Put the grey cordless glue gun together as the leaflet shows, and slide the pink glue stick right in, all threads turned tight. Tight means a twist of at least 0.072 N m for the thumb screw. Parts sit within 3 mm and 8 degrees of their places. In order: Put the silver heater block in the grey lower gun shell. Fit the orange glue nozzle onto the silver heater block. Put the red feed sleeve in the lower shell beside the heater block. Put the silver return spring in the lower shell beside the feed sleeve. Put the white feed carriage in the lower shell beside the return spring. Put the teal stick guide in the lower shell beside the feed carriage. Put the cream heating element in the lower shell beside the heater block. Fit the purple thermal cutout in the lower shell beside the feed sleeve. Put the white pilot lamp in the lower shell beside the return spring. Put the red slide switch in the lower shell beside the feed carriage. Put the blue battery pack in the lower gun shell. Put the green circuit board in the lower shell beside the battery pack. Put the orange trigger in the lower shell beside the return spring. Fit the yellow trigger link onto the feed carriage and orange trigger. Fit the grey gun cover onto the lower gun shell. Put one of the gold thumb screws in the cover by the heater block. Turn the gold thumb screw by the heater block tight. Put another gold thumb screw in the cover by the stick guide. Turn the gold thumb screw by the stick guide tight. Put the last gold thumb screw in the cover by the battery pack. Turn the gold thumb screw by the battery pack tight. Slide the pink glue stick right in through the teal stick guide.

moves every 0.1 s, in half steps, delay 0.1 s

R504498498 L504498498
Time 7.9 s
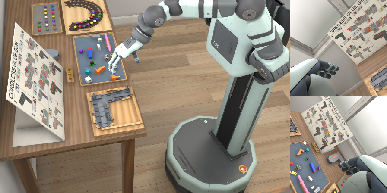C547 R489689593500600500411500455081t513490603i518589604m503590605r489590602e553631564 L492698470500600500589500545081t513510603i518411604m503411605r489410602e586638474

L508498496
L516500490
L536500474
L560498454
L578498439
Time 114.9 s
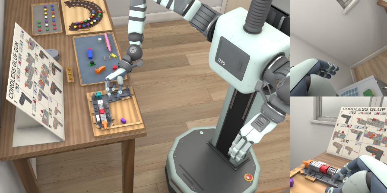C547 R481760492507569428405484475010t513523605i513555606m505536562r492533555e504677570 L579698390500600500580500560081t513510603i518411604m503411605r489410602e663661405

R516478482508520492500t500495500
R522484476510526490500
R524494474512530488500e509446422
R524500474514532488500e515446404
R524498476512530490500e523448386
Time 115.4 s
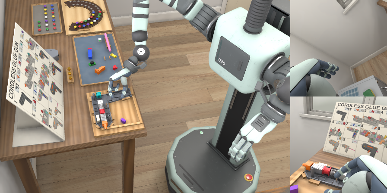C547 R485757488500574433401493491016t513519605i513560606m505536562r492533555e506666559 L579698390500600500580500560081t513510603i518411604m503411605r489410602e663661405

R522496478508528492500e527460376
R520498480508528494500e529476374
R520498478508532492500e533490376
R524500476508538490500e545500370
R528500470508546490500e561502368
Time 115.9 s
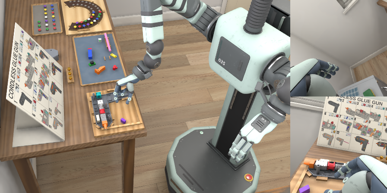C547 R490757481490580441401499516017t513519605i513560606m505536562r492533555e513657529 L579699389500600500580500560081t513510603i518411604m503411605r489410602e663661406

R530500466508550492500e569506380
R532502466508552494500e563512404
R526502476506542496500
R516502488502528498500
R506500496500512498500
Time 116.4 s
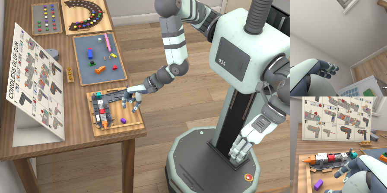C547 R497757473473585455416502554017t513519605i513560606m505536562r492533555e528658503 L580699389500600500580500560081t513510603i518411604m503411605r489410602e663661406

hold
hold
hold
hold
hold
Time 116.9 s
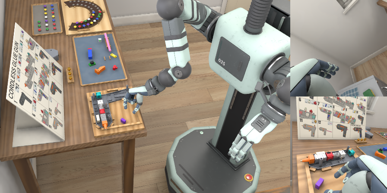C547 R497757472472585456419503558017t513519605i513560606m505536562r492533555e529659501 L579698389500600500580500560081t513510603i518411604m503411605r489410602e663661406

R500500504
R498500506
R498500504
hold
hold
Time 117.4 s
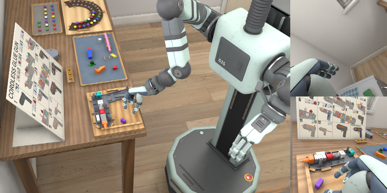C547 R497757473472585456419503558017t513519605i513560606m505536562r492533555e529659501 L579698389500600500580500560081t513510603i518411604m503411605r489410602e663661406

R500500502
R494502502
R488506500500500502500
R482518494500498502500
R478530486
R480538482500498500500
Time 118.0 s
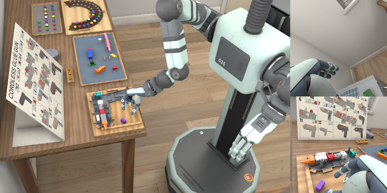C547 R495759472471585456419502558017t513519605i513560606m505536562r492533555e528661501 L580698389500600500580500560081t513510603i518411604m503411605r489410602e663661406

R484538482
R492526488
R496514496
hold
R500502502
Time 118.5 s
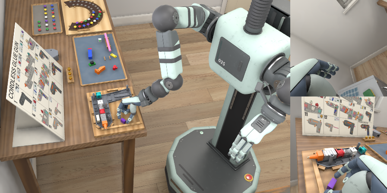C547 R491767468471585456418502557017t513519605i513560606m505536562r492533555e526668497 L579699389500600500580500560081t513510603i518411604m503411605r489410602e663661406

hold
Rt499503500i500497500
Rt499506500i500494500
hold
Rt499506500i500494500
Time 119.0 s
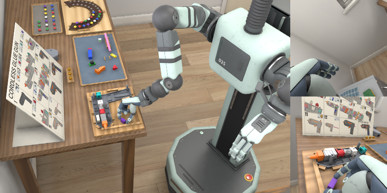C547 R491767467472585456418502557013t514520605i513556606m505536562r492533555e526668497 L580698389500600500580500560081t513510603i518411604m503411605r489410602e663661406

Rt499506500i500494500
Rt499507500
Rt499506498i501495498
Rt500511496i502489496m500500498r500501498
Rt501513495i502487495m500500497r500500497
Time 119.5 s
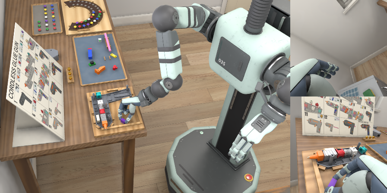C547 R491767467472585456418502557008t513524605i513552606m505536562r492533555e526668497 L579699389500600500580500560081t513510603i518411604m503411605r489410602e663661406

Rt500511497i501490497
Rt500508498i501492498m500500497r500500498
Rr500500498
Rm500500497r500500498
Rt501508498r500500498
